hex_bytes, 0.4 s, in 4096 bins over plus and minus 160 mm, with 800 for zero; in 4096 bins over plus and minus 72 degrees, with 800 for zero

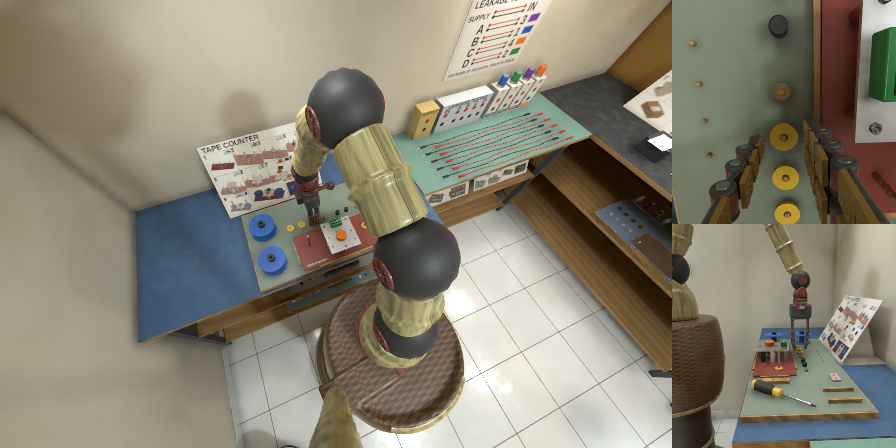R -92 863 518, 0 100 0, 38 0 -93, 39. Camera 1728, 0 87 49, 100 0 0

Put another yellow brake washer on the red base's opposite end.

7FC7FA8517FD8047FCB51
